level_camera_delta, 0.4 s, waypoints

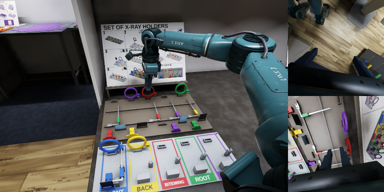R 17 342 527, -6 100 -2, -15 1 99, 24. L -455 220 -47, 0 100 0, -87 0 -49, 110. Base. Head -29 37. Camera 463, 0 60 80, 100 0 0

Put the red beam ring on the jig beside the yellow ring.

R505514548502500494500 L500500500 B500500500 E501500
